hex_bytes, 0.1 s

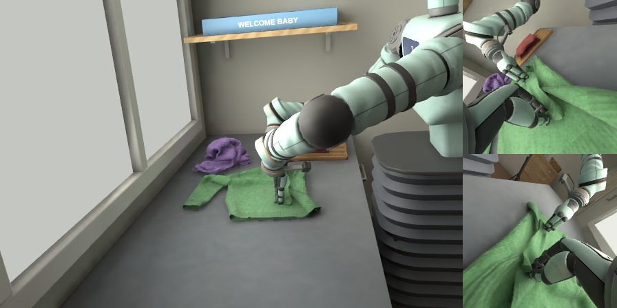R 104 485 1183, 0 100 0, -28 0 -96, 0, tips 12 31 105, 18 40 105, 4 41 106. L 92 489 1025, 0 100 0, -7 0 -100, 0, tips 13 -34 105, 16 -46 106, 4 -44 106. Base. Camera 1290, -3 32 95, 100 9 0

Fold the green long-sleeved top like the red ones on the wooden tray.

800800800800800800C8C7FD7C18097F683E7F77FC8367FF800800800800800800C3B80184A80A8047C68057FF7D07FC800800800
